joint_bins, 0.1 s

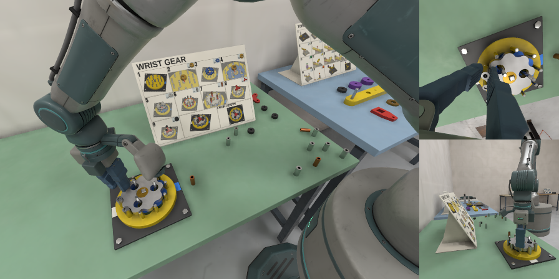R joints -35 51 79 0 52 -93, 555 373 66, -3 -3 -100, -78 -63 4, 14. Torso joints 230. Camera 175 368 499, 57 -45 -69, -65 -76 -4

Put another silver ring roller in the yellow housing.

128 129 128 128 127 128 26 128
